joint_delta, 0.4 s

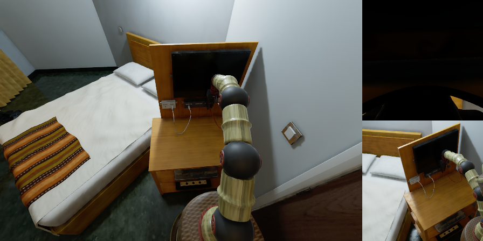R joints 23 44 23 51 2 53 -12, 786 -307 963, 17 -4 -99, -21 -98 0, 20. Torso joints 252. Base. Camera 56 164 1741, 63 -19 -75, -29 -96 0

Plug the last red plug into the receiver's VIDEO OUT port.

R499505498494502492497480 B500500500
